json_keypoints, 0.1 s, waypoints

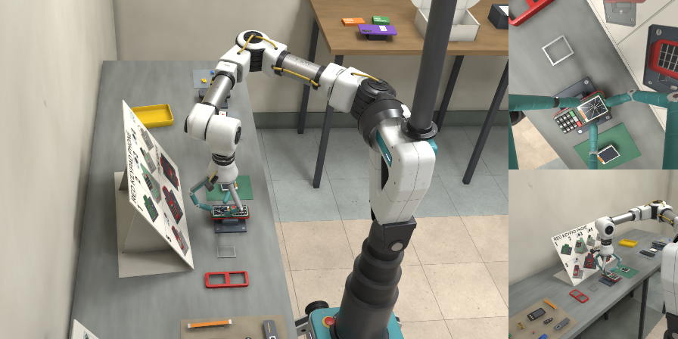R 469 -113 23, 0 1 -100, 46 -89 0, 48, tips 0 -31 168, 26 15 167, -26 16 168. Camera 666 1150 1266, -17 -75 -64, -98 16 7
{"arm": {"points": [468.9, -114.0, 142.8, 453.7, -83.2, 22.9, 485.1, -143.3, 22.6], "thumb": [0.0, -30.6, 167.6], "index": [26.0, 14.8, 167.5], "middle": [-26.1, 15.6, 167.7]}}

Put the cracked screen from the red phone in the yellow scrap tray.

{"arm": {"points": [468.8, -117.6, 132.6, 453.5, -87.5, 12.6, 484.7, -147.2, 12.6], "thumb": [0.0, -29.8, 167.7], "index": [26.3, 14.8, 167.6], "middle": [-26.6, 16.0, 167.6]}}
